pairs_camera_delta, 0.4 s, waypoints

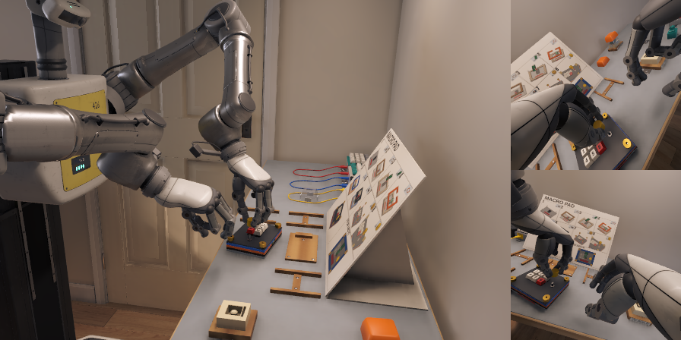R -85 124 855, 26 79 55, 94 -9 -33, 30, tips 15 28 134, 26 74 135, 7 74 135, -11 44 71. L -10 113 961, -2 95 30, -83 -18 53, 11, tips 16 -37 134, 26 -65 135, 7 -64 135, -11 -46 60. Base. Camera 481, 2 -95 -30

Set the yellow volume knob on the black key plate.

R: position x=+1 y=+0 z=+0 grip=-1 thumb thumb_x=+0 thumb_y=+0 thumb_z=+0 index index_x=+0 index_y=+0 index_z=+0 middle middle_x=+0 middle_y=+0 middle_z=+0 ring ring_x=+0 ring_y=+0 ring_z=+0 | L: position x=-3 y=+8 z=+4 rotation rx=+0.1 ry=+0.0 rz=+0.5 grip=-11 thumb thumb_x=+2 thumb_y=-19 thumb_z=-7 index index_x=-2 index_y=+10 index_z=-3 middle middle_x=-1 middle_y=+9 middle_z=-4 ring ring_x=+0 ring_y=+1 ring_z=+1 | base forward=+0 left=+0 turn_left=+0.0
